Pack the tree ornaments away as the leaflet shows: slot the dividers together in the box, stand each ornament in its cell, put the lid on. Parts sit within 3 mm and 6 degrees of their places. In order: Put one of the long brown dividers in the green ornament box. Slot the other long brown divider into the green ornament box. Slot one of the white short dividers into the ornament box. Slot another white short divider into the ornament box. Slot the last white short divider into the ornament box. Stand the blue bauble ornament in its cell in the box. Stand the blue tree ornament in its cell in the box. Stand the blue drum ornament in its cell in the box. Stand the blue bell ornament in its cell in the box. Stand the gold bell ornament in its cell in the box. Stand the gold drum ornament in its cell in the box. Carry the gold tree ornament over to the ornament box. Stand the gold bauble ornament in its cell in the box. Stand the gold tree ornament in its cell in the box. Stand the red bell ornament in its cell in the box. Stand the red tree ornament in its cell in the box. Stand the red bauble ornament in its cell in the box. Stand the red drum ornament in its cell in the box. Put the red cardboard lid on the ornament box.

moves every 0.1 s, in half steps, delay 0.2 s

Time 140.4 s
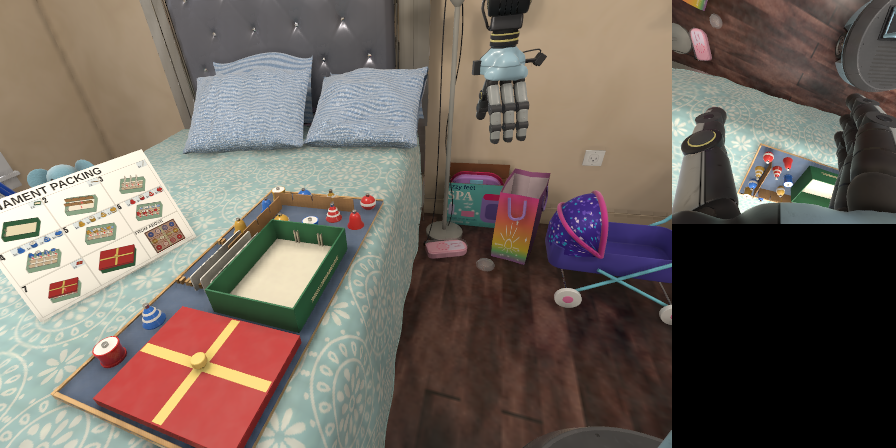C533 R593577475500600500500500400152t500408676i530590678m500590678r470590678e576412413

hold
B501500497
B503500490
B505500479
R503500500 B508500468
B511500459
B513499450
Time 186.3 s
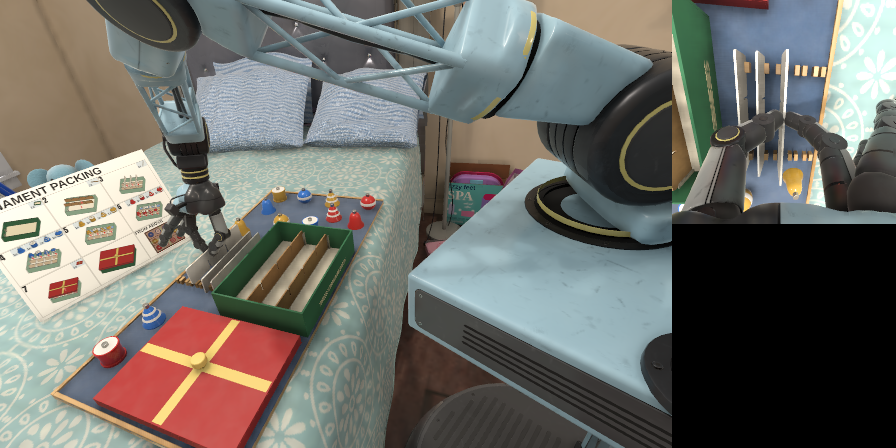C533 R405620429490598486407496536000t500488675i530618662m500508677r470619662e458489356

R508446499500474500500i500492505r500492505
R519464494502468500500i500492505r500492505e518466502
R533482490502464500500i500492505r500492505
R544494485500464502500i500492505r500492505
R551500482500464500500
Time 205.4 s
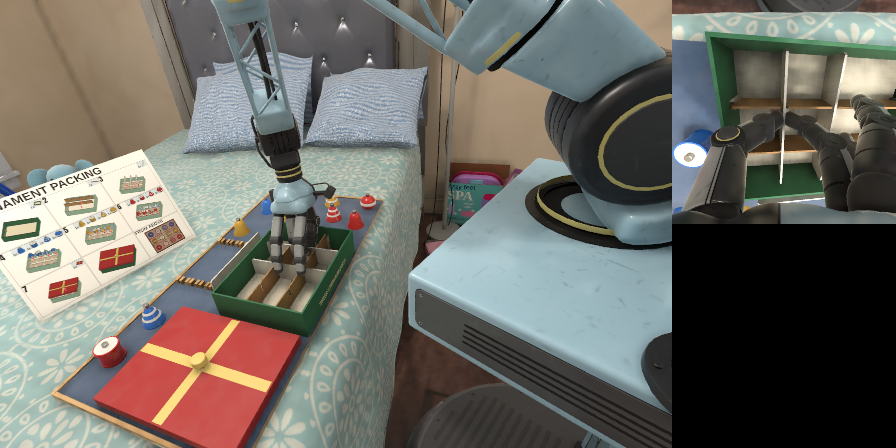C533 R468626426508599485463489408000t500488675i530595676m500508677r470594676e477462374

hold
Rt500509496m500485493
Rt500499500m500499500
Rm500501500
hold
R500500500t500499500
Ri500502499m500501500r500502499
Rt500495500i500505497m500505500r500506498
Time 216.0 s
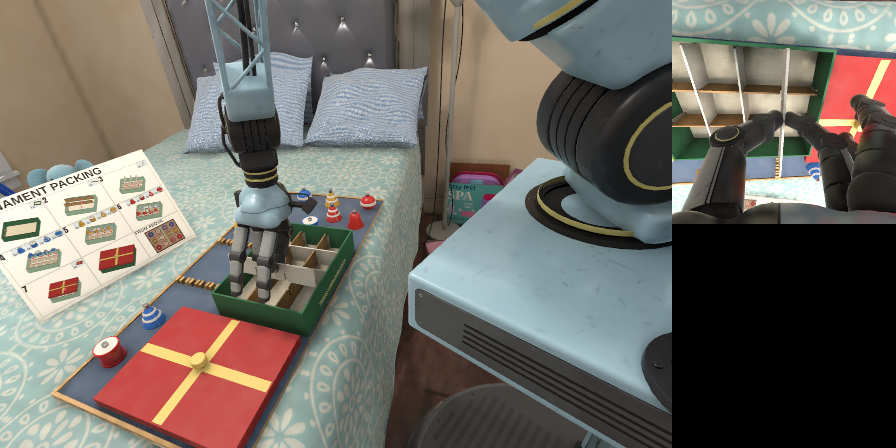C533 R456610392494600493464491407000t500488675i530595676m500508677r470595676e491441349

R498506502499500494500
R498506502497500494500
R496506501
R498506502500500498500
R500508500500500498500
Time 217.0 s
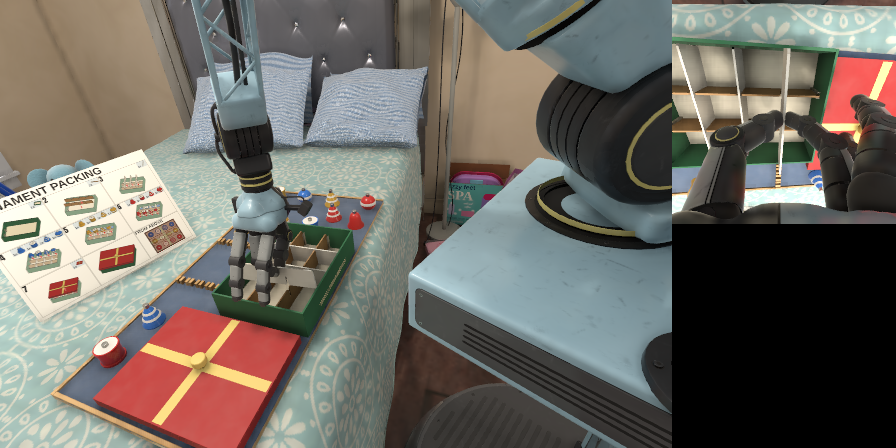C533 R456613393499600491464491407000t500488675i530595676m500508677r470595676e487446347

R502506498503500508500
R504512497504500515500
R506512501505500511500
R504514500
R498518498
R500522500
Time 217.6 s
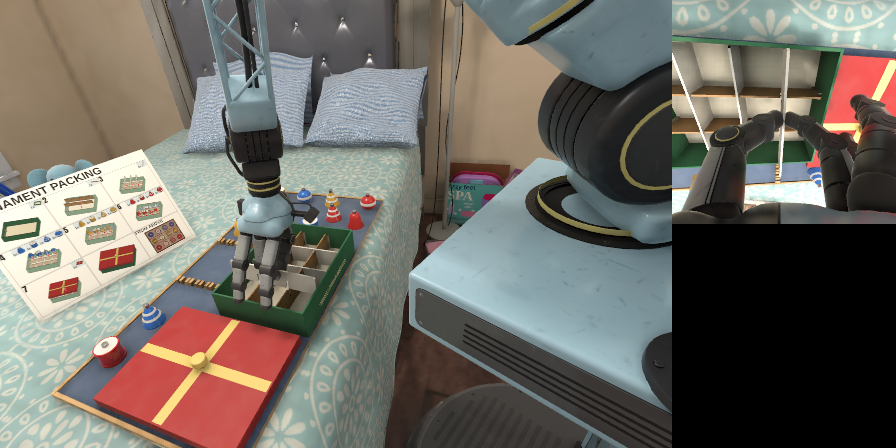C533 R456615393493600493464491407000t500488675i530595676m500508677r470595676e489444352

R502524500
R500526500e491514527
R500526500e491514527
R500524500e489516521
R500520500e490514515
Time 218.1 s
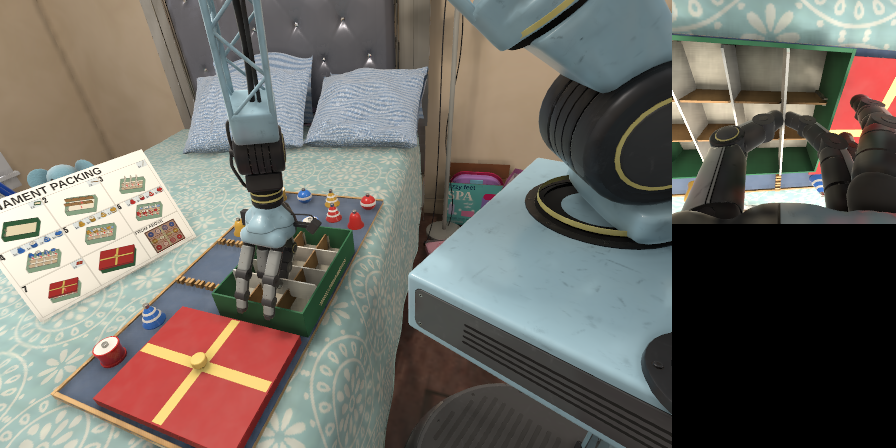C533 R456621392493600494465492407000t500488675i530595676m500508677r470595676e486447356

R500516500
R500510502
R500506500
hold
hold
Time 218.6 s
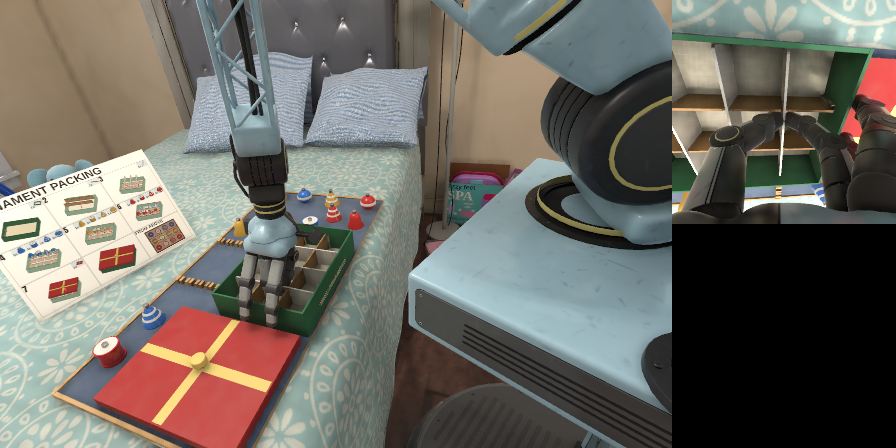C533 R456626392493600494465491407000t500488675i530595676m500508677r470595676e483451360

Rt500514494m500479490
Rt500505498m500493497
Rt500499500m500500501
Rm500501500
Rt500499500
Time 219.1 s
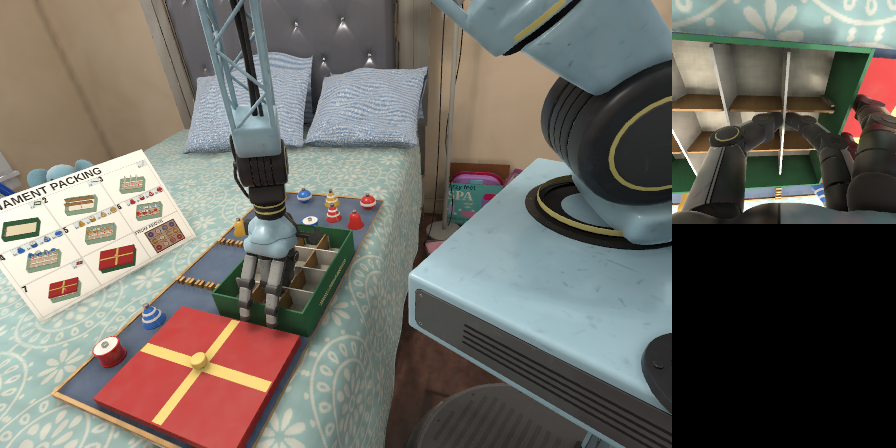C533 R456627392493600493465491407000t500488675i530595676m500509677r470595676e483451360

Rt500499500m500500499
Rt500497500i500502499m500503499r500502499
Rt500492500i500511495m500508500r500511494
Rt500488500i500516491m500512500r500517491
Rt500491501i500516490m500510501r500516490
Ri500515490r500516489
Ri500511493r500513490
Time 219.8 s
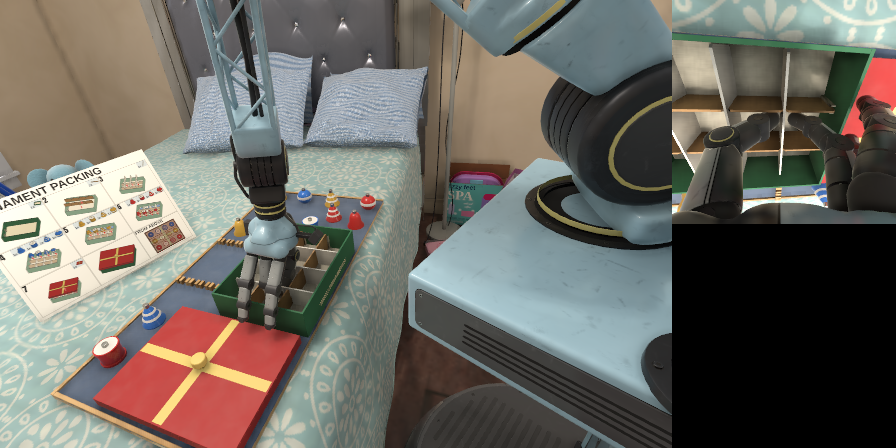C533 R456627392493600493465491407014t500480675i530604671m500517677r470605671e483451360

Ri500508494r500509492
Ri500506495r500504496
R500498500r500503497
Rr500503497
R500492500r500503497
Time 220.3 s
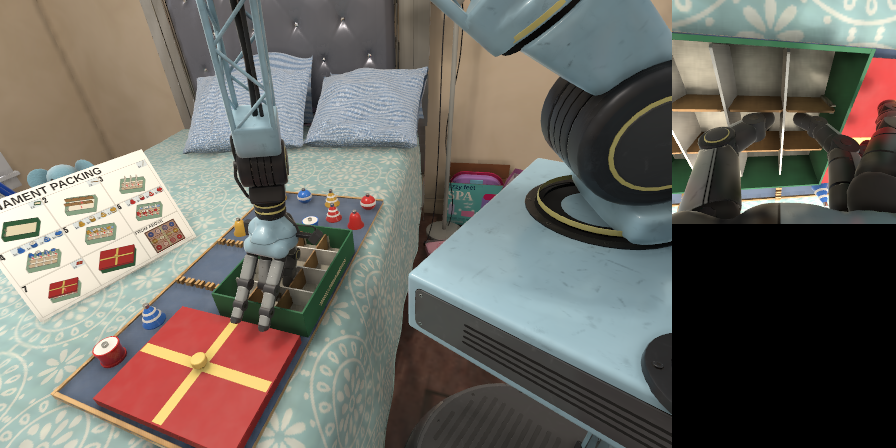C533 R456627392493600493465491407024t500475676i530621660m500523678r470620661e483451360

R500470500500502500500i500501499r500503497
R501448504500506500500r500503497
R500440530500514500500r500503497
R501450559500522498500r500503497
R502470585500524496500r500507494
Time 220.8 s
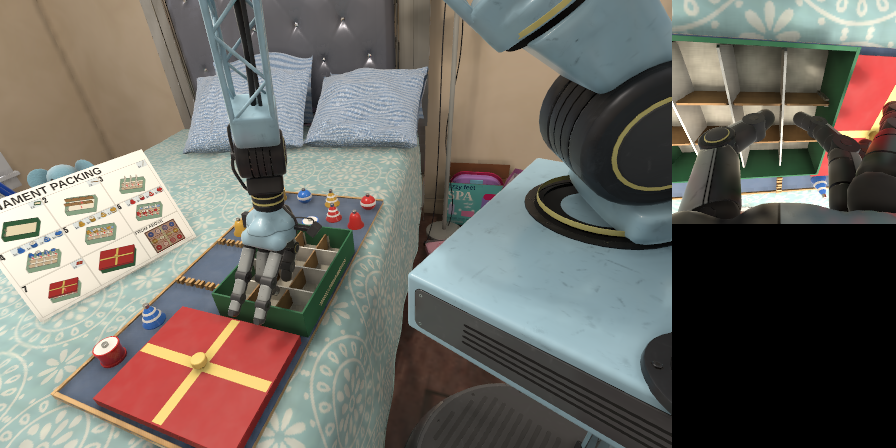C533 R456620393492600494463491408024t500475676i530624657m500523678r470619662e486447356

R502490599500522496500
R501502607500522498500r500508493
R501502607502524498500r500503497
R501500605502524498500e480530546
R501500605502522498500
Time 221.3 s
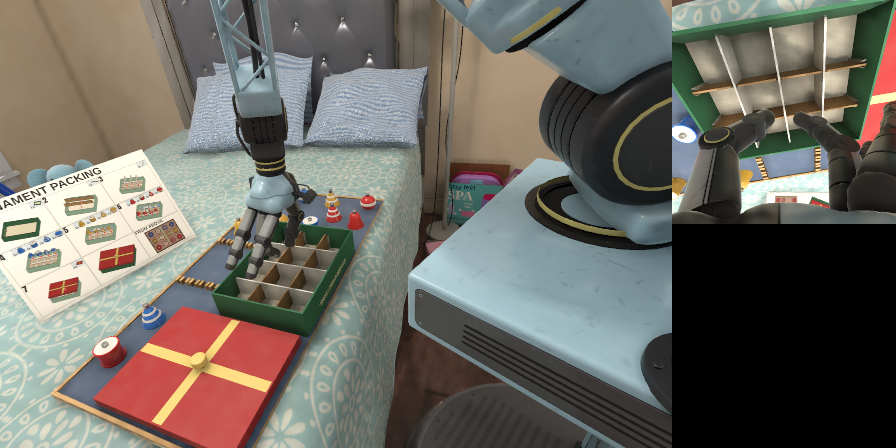C533 R456613415493600495444492417024t500475676i530625657m500523678r470624658e485449359

R503500609502522498500
R501500605500522498500
R501500605500522500500
R503502605502522500500
R501500605502522498500
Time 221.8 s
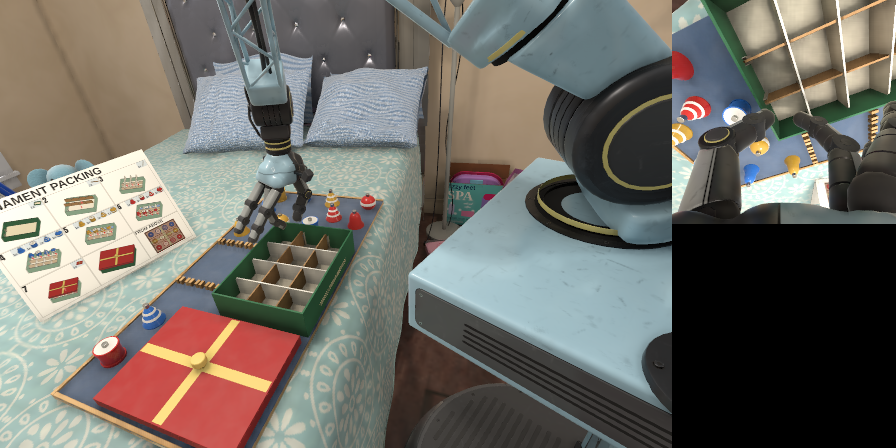C533 R457613444495600497427494431024t500475676i530625657m500523678r470625657e479458371

R499500603500522498500
R501500605500522500500e495546560
R503502605502522500500e499546560
R503500605502522498500e499550560
R501500605500522498500
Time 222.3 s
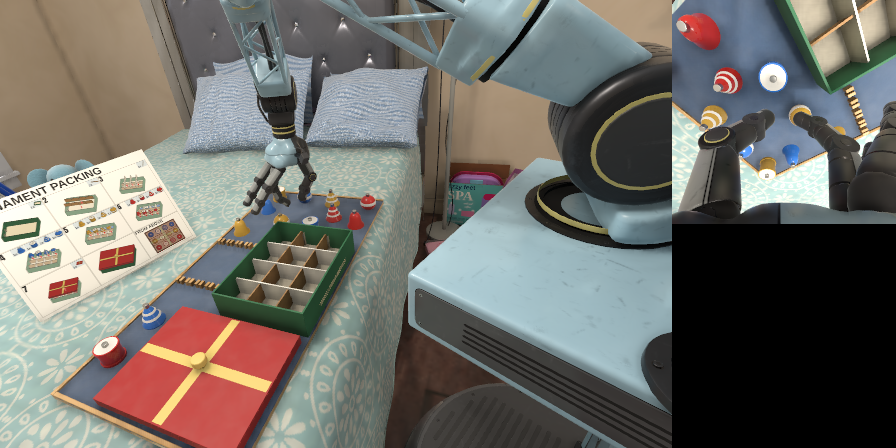C533 R457613473496600498415495448024t500475676i530625657m500523678r470625657e475471386

R501504605500522500500
R504508601502522500500
R502516581502518500500
R501522559502514500500
R500516532502508500500
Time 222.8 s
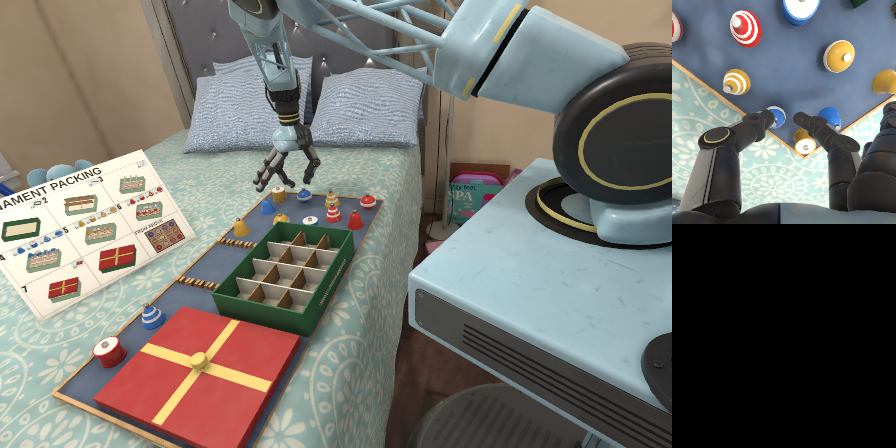C533 R458614501497600498406497467024t500475676i530625657m500523678r470625657e476488403

hold
hold
hold
R500516500
R500532498
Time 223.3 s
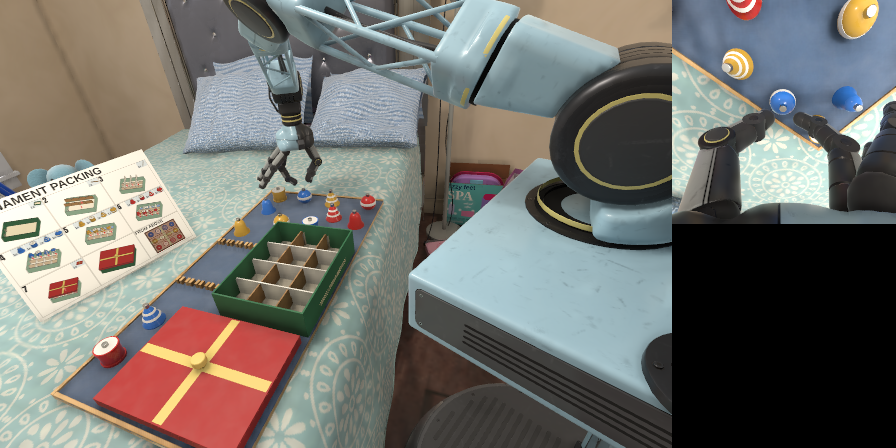C533 R458617509497600499404497474024t500475676i530625657m500523678r470625657e476494409

R500538498
R500530500
R500516500
hold
hold
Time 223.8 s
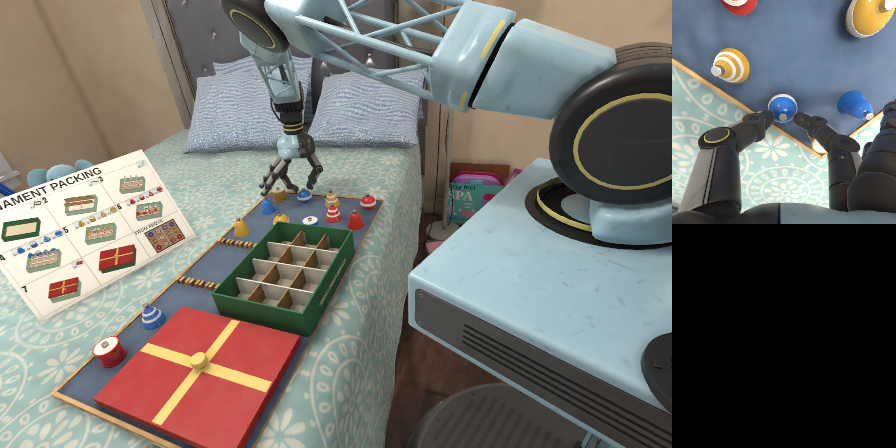C533 R458624509497600499404497474024t500475676i530625657m500523678r470625657e475498410

hold
Rt500504500m500497500
R500500500t500505500m500495500
Rt500505500m500495500
Rt500505500m500495500
Rt500505500m500495500
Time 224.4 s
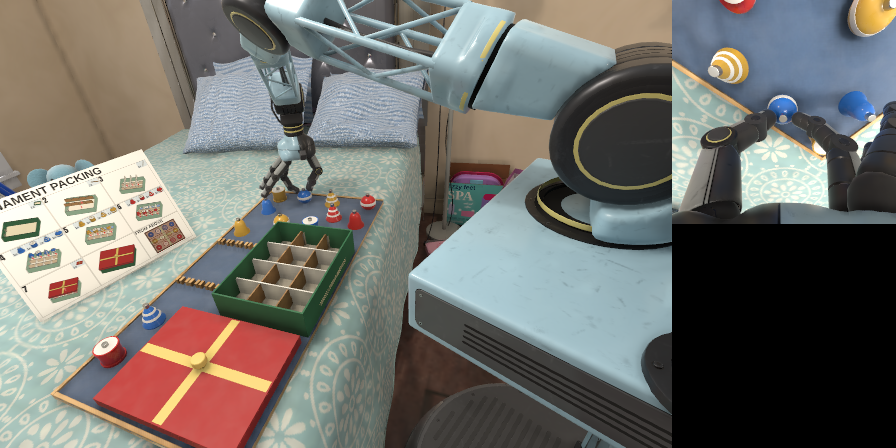C533 R458625509497600499404497474018t500478676i530625657m500520678r470625657e475499410

Rt500505500m500499500
Rt500506500m500500499
Rt500501499m500498499
Rt500504498i500498502m500491497r500498502
Rt500507496i500494505m500485495r500493506
Rt500510496i500493506m500482494r500493506
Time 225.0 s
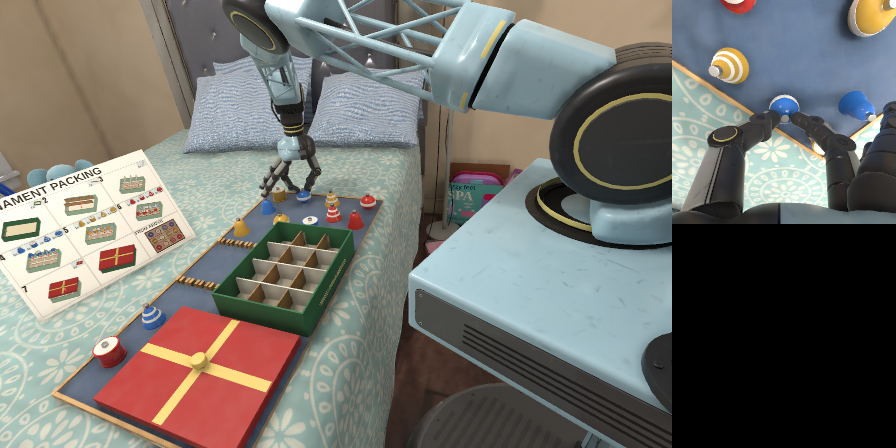C533 R458625509497600499404497474012t500483677i530625657m500519679r470625657e475499410

Ri500492506r500492506
Ri500492506r500492506
Rt500506498i500492506m500489496r500492506
Rt500504498i500492505m500493497r500492505
Ri500493504
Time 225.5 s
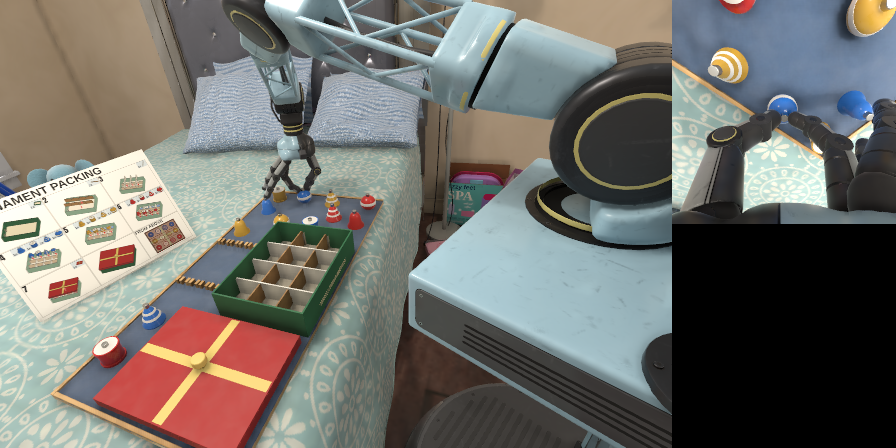C533 R458624509497600499404497474007t500484675i530615664m500515678r470615665e475498410

R502502500i500498502r500498501
R502500500
R502498500t500504499i500502499r500502499
R500494500i500502498r500502499
R500492500
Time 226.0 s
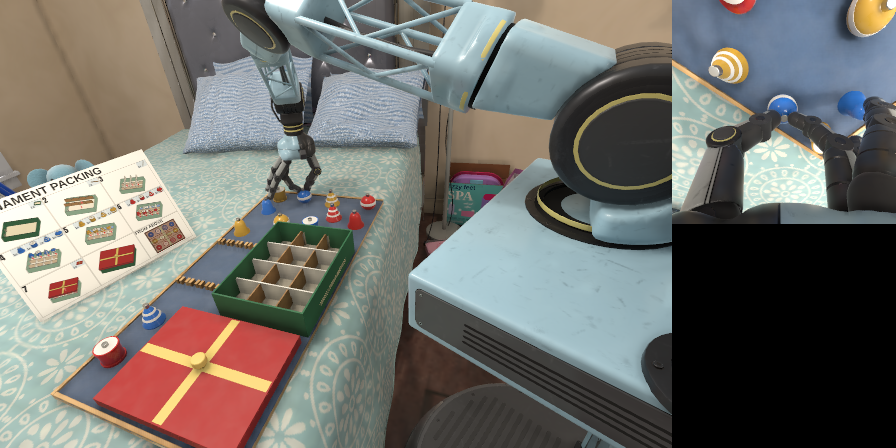C533 R458624509497600499404497474008t500484675i530609669m500515677r470608669e475498410

Rt500505498i500499500m500492497r500499501
Rt500506498i500496502m500491497r500496502
Rt500507497i500494503m500489496r500495503
Rt500508497i500494504m500488496r500495503
R500486500i500494503m500489496r500493504
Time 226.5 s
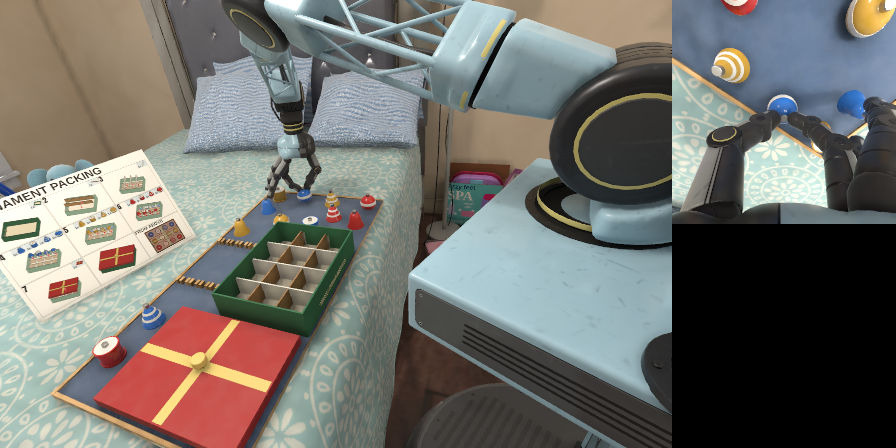C533 R458623509497600499404497474007t500484676i530607669m500515677r470607670e475498410

R500460500t500506498i500494504m500491497r500493503
R500436500500506500500t500505498i500494503m500492497r500494503e509460489
R500424500500516502500m500493497r500496502
R499430494498526502500t500504499i500498501m500494498r500499501
R498446484498532502500i500502499r500501499
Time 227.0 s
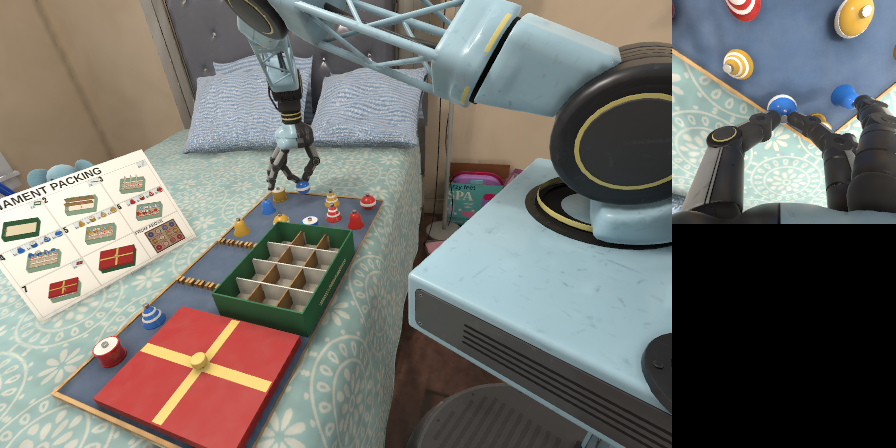C533 R458614509497600500403497477007t500484676i530598675m500514678r470598675e476493409

R496464467500536502500i500504498m500495498r500503498
R496480447500538502500i500504498r500505498
R494488433500536502500i500504498r500505498
R493496429500536502500t500503498i500504498r500504498
R493500429500536502500
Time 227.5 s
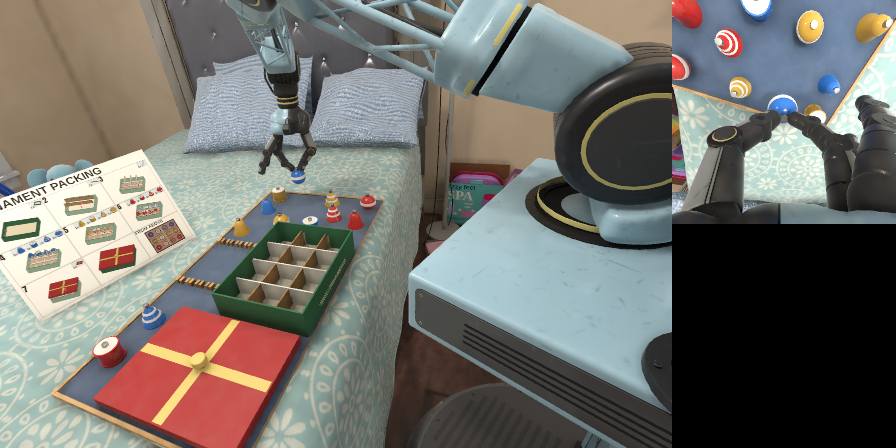C533 R457602500494600501401494509007t500484676i530601673m500515678r470602673e475483399

R493500429500536500500
R493500429500536500500i500502499r500502499
R495498429500536502500r500502499e490476436
R495500429500536502500i500502499m500496498e492478436
R493500429502536502500e490482432
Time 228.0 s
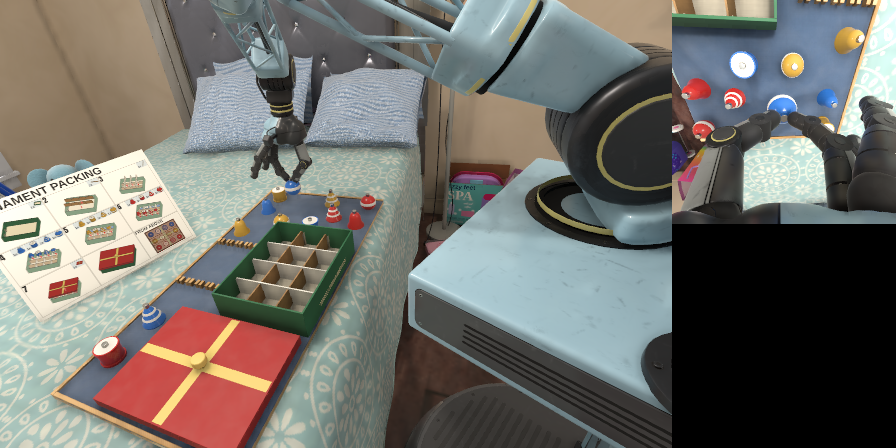C533 R455602481493600504410492542007t500484675i530605671m500515678r470605671e470476381

R491500428502534500500e491486428
R493500429500534500500e491490428
R495500427500536500500
R493500425502536500500
R491502424502536502500
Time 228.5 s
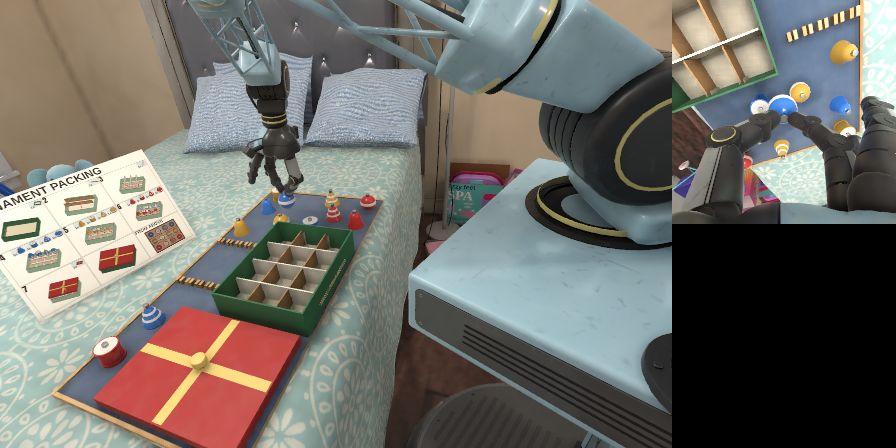C533 R453602461492599508430489570008t500484675i530606671m500515677r470606671e468471362

R493508429502536500500
R496512439502532500500
R495514457502526500500
R497510477500516500500
hold
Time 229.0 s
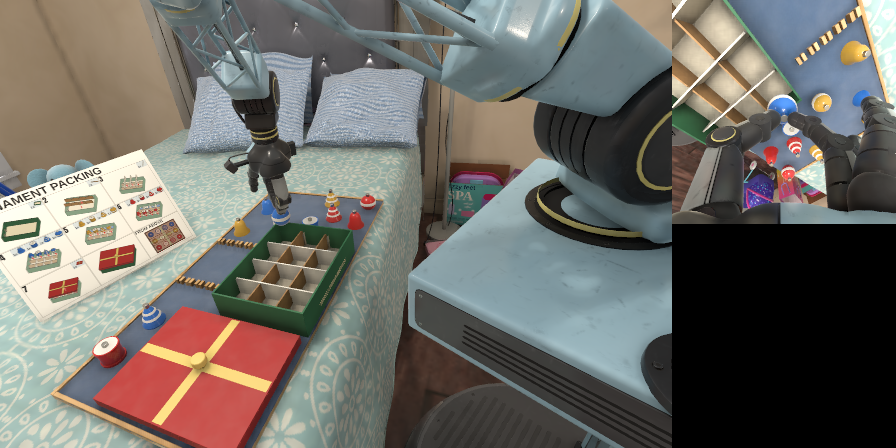C533 R451604443494599512456486589008t500484675i530606671m500515677r470606671e466471341

R500502498
hold
hold
R502520500498500500500
R504544500
R502562500498500500500
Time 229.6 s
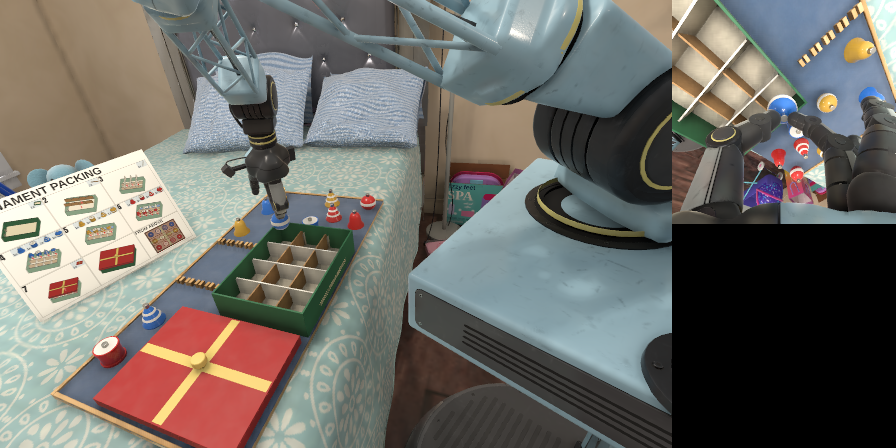C533 R451605441495599512460487591008t500484675i530606671m500515677r470606671e465472338

R500564500
R502554500
R500536500
R500522500
R500516500
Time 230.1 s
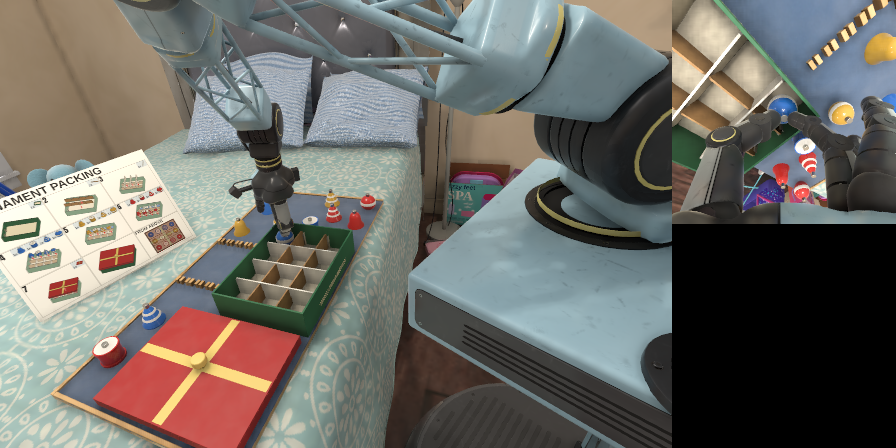C533 R451620441495599511460488591008t500484675i530606671m500515677r470606671e461481343

R500508500
hold
hold
hold
Rt500501500m500497500
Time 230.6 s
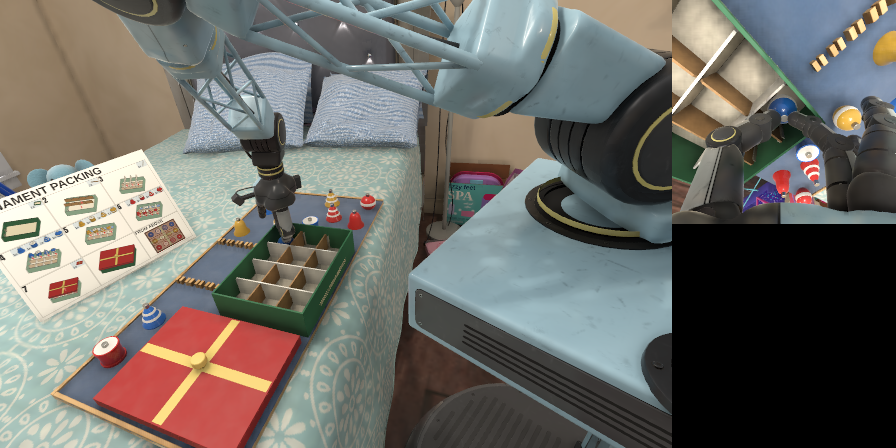C533 R451624441495599511460488591008t500484675i530606671m500515677r470606671e460483344

Rt500499500m500499500
Rm500501500
Rt500499500
Rt500499500m500501500
Rm500501500
Rt500498500
hold
Rt500499500
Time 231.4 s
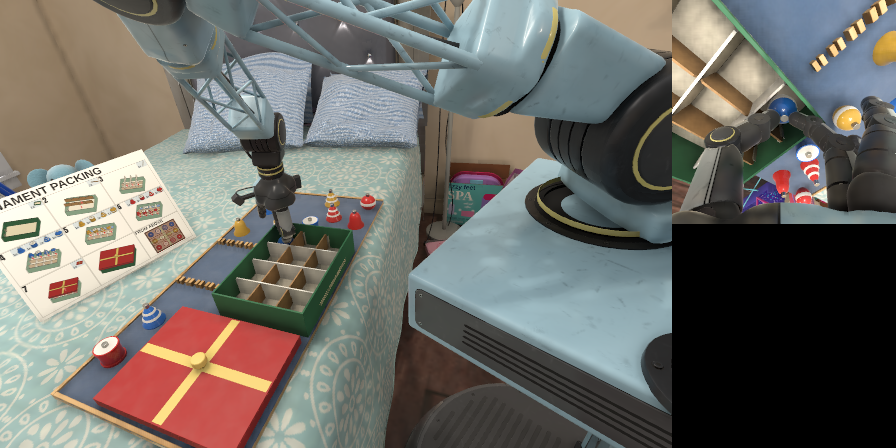C533 R451624441495599511460488591011t500482675i530606671m500517678r470606671e460483344

Rt500499500i500504497r500504497
R500498500t500499500i500511492m500501500r500511492
R500496500i500514490r500514490
R500482500t500499500i500511492r500512492
R500460500500498500500t500499500i500508494m500501500r500508494
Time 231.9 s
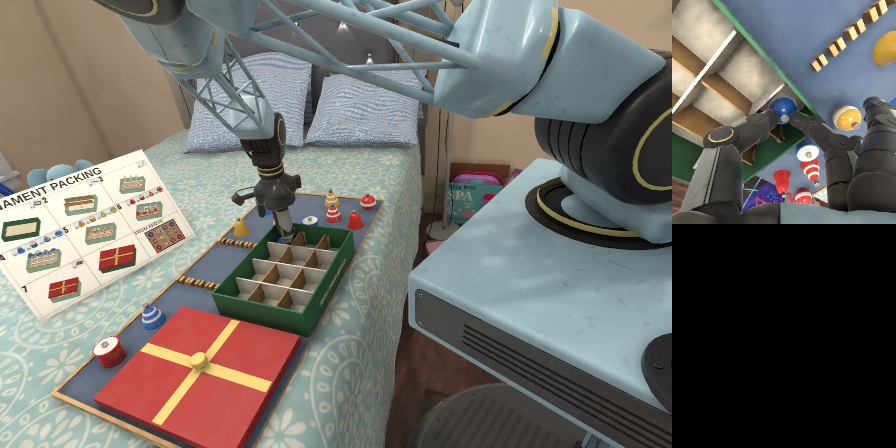C533 R451624441495599511460488591013t500481675i530610668m500518678r470610668e460483344

R489452491500490500500i500505496r500505496
R469460474498478500500
R447474457498470498500i500502498e514476471
R430488445498470498500e507490463
R425498440498470500500e501502460
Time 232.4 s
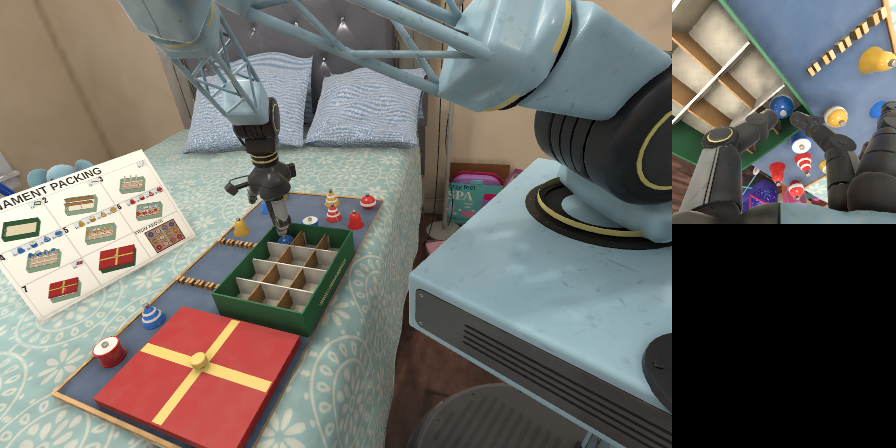C533 R448615438494599510453488587015t500480676i530623658m500519678r470624657e463477340

R421502438498468500500e501504462
R423500438500468500500e500504466
R421500438500470500500e500506468
R423500438498470498500
R423500438498470500500
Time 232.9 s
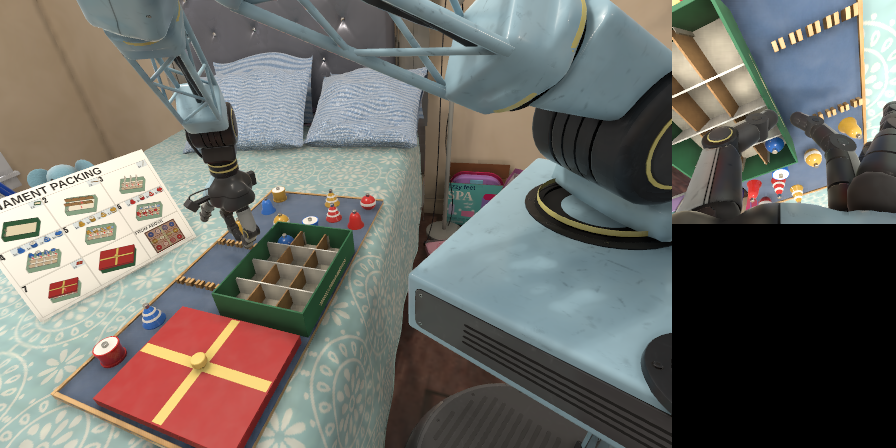C533 R428613423492599507429489570016t500479676i530625657m500519678r470625657e464476330

R423500438498468500500
R423500438498468500500
R421500438498470500500
R421500438500470500500
R423502438500470500500e494518487
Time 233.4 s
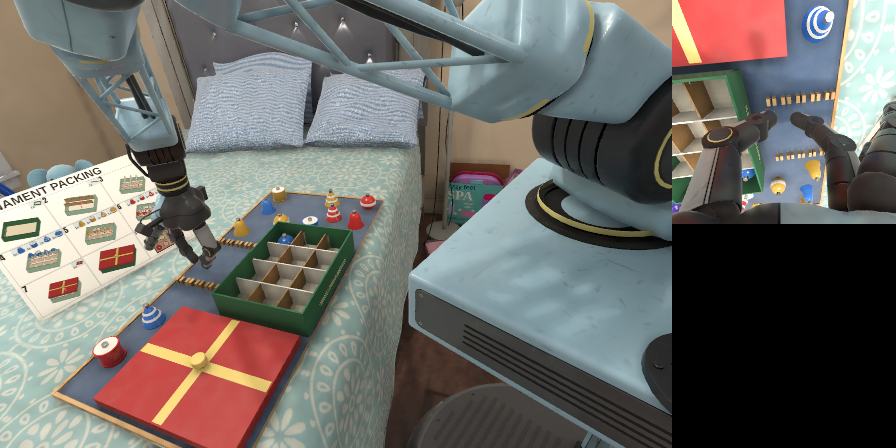C533 R407613406493600504412492546016t500479676i530625657m500519678r470625657e463480322

R423506438498470500500
R434512447498474500500
R451518460500478500500
R472514478500484502500
R491506493
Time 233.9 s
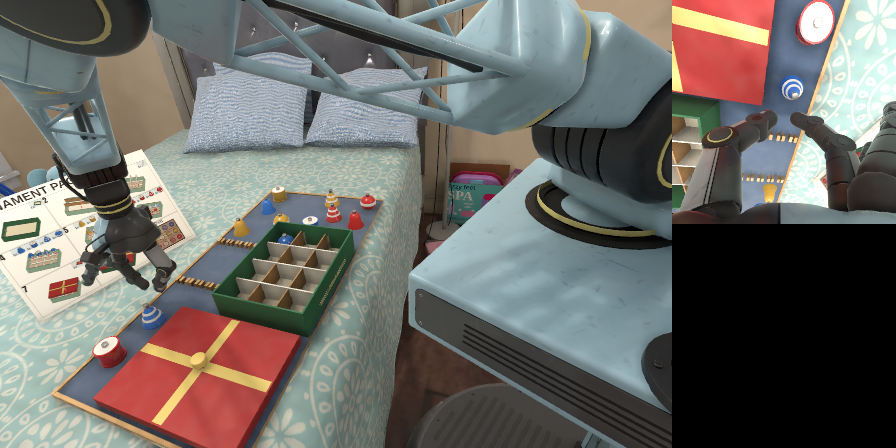C533 R386615389493600502402493520016t500479676i530625657m500519678r470625657e460487318

R498500500
hold
hold
R498516504t500496500m500504500
R495534505
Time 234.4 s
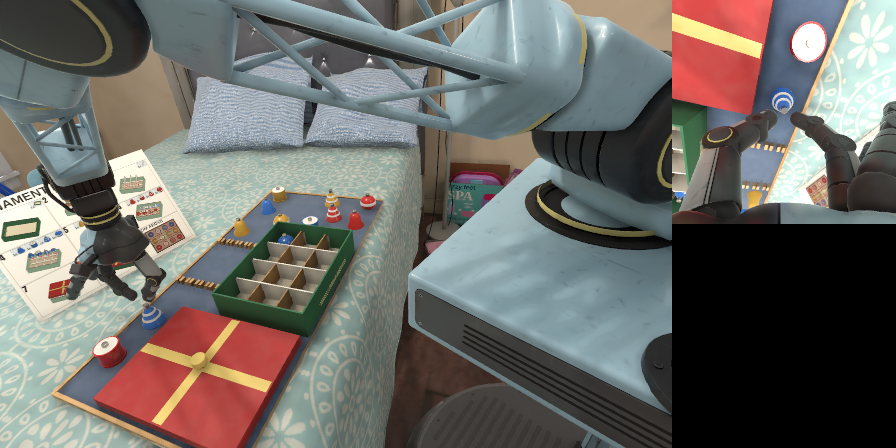C533 R382617386493600501401493513016t500479676i530625657m500519678r470625657e459489317

R496540503
R500530502
R500516502
hold
hold
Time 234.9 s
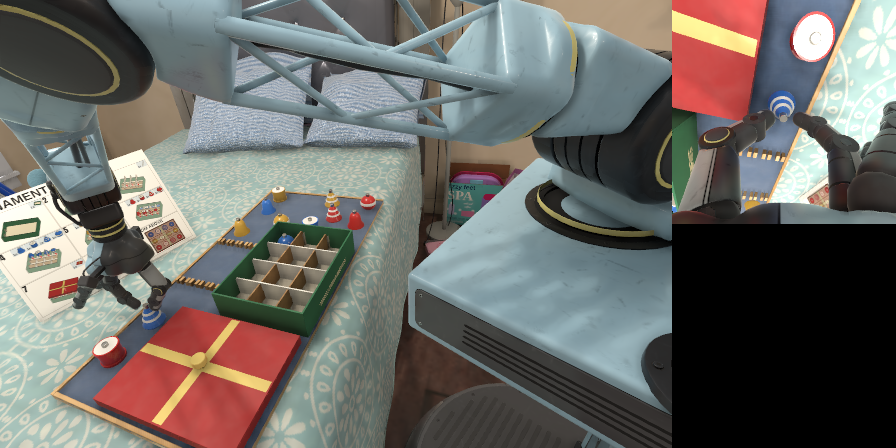C533 R381624387493600501401493513023t500476676i530625657m500523678r470625657e457494319

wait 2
Rt500501500m500498500
Rt500504500m500495500
hold
Rt500504500m500495500
Rt500504500m500495500
Rt500504500m500495500
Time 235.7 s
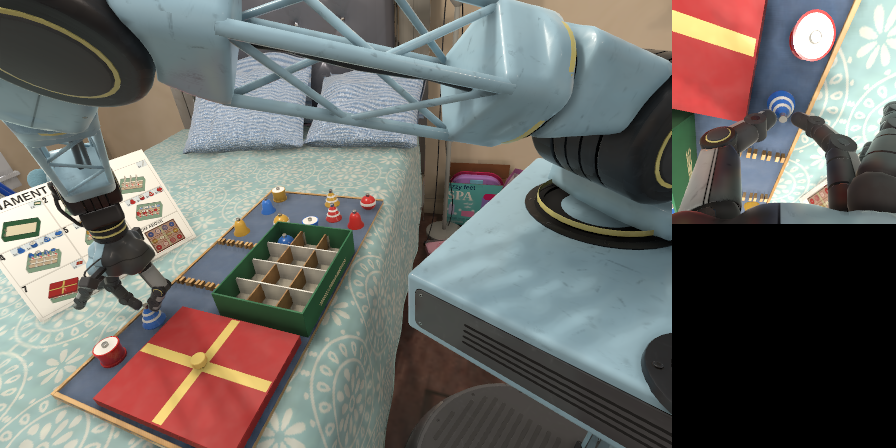C533 R381625387493600501401492513017t500478676i530625657m500519678r470625657e457494319

Rt500504500m500495500
Rt500501500m500495500
Rt500502499i500499501m500495498
Rt500506497i500494505m500490495r500496503
Rt500509496i500493506m500486493r500492507
